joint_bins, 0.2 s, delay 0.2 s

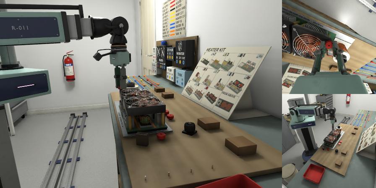R joints -60 92 22 22 0 -92 166, 302 435 128, 0 0 -100, -96 29 0, 22. Torso joints 699. Base. Camera 829 -141 276, -58 78 -24, 81 59 -3

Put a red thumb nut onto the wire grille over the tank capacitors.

128 128 128 128 128 128 37 99 128 128 128 128
